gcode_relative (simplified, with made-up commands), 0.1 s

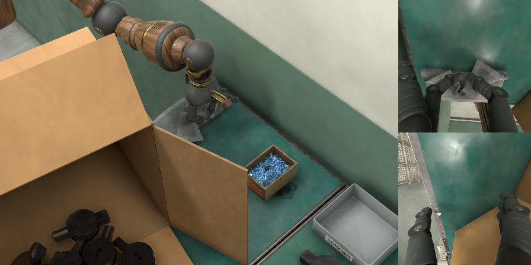R 661 -452 819, 0 0 -100, 0 100 0, 126, tips 0 -75 145, 23 74 147, 0 74 147, -23 74 147. L 598 389 805, 0 0 -100, 3 -100 0, 5, tips 0 13 144, 23 -99 132, 0 -9 145, -23 -99 132. Camera 1477 -308 2166, -49 38 -79, 66 75 -6

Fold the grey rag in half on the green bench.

T2 G91 G1 X-7.1 Y1.9 Z-5.0 A0.0 B0.0 C0.0 S0.0
T2 M100 (thumb) 0.0 -9.2 -3.7
T2 M100 (index) 0.0 2.8 2.7
T2 M100 (middle) 0.0 13.7 -6.2
T2 M100 (ring) 0.0 2.8 2.7
